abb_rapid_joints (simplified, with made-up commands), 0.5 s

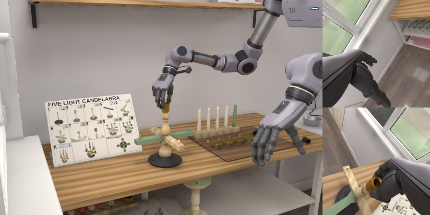R joints 7 25 97 50 -77 -44, 481 -335 267, -1 -1 -100, 68 74 -2, 27, tips 14 26 124, 22 69 126, 5 67 125, -12 41 59, -27 38 54. L joints -22 10 132 0 -82 0, 317 326 304, -15 17 -97, -99 4 16, 96, tips 15 12 123, 26 -105 124, 5 -106 125, -16 -106 122, -40 -102 103. Torso joints 790. Base. Camera 735 995 618, -17 -95 -26, -98 17 0
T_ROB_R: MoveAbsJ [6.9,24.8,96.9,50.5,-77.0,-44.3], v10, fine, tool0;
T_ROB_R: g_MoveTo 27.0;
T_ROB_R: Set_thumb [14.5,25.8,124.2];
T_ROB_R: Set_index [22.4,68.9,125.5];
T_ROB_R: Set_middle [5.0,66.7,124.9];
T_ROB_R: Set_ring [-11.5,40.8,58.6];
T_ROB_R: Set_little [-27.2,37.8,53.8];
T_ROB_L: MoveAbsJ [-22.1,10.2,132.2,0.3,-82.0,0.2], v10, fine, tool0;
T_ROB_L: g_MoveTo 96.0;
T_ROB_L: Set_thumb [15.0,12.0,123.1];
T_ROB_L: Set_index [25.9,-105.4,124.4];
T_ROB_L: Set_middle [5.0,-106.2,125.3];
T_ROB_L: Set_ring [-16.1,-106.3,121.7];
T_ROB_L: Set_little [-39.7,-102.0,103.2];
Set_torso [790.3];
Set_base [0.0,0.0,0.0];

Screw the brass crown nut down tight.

T_ROB_R: MoveAbsJ [0.4,6.1,102.4,-6.1,-68.0,20.1], v500, fine, tool0;
T_ROB_R: g_MoveTo 12.3;
T_ROB_R: Set_thumb [17.8,49.2,117.2];
T_ROB_R: Set_index [21.4,54.7,122.5];
T_ROB_R: Set_middle [5.0,54.7,120.9];
T_ROB_R: Set_ring [-11.6,42.3,56.0];
T_ROB_R: Set_little [-27.4,39.7,51.0];
T_ROB_L: MoveAbsJ [-22.0,10.0,132.2,0.2,-82.0,0.1], v10, fine, tool0;
Set_base [0.2,0.1,0.0];
